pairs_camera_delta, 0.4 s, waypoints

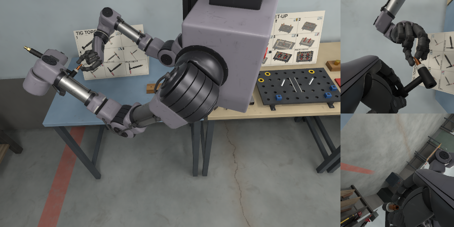R -389 -213 971, -83 54 -13, 56 80 -22, 21, tips 15 29 124, 22 65 125, 5 64 125, -11 40 66, -27 37 59. L -469 -203 925, -47 -8 88, -46 87 -17, 14, tips 15 -31 124, 22 -60 125, 5 -60 125, -12 -60 121, -30 -55 109. Base. Camera 1803, -7 -63 -78

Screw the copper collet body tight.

R: position x=-4 y=+6 z=-1 rotation rx=-0.4 ry=+0.2 rz=-0.1 thumb thumb_x=+0 thumb_y=+0 thumb_z=+0 index index_x=+0 index_y=+0 index_z=+0 middle middle_x=+0 middle_y=-1 middle_z=+0 ring ring_x=+0 ring_y=-1 ring_z=+0 little little_x=+0 little_y=+0 little_z=+0 | L: position x=+0 y=+0 z=+0 grip=-14 thumb thumb_x=+6 thumb_y=-39 thumb_z=-19 index index_x=-2 index_y=+23 index_z=-10 middle middle_x=+0 middle_y=+12 middle_z=-5 ring ring_x=-1 ring_y=+3 ring_z=-1 little little_x=+0 little_y=+0 little_z=+0 | base forward=+0 left=+0 turn_left=+0.0
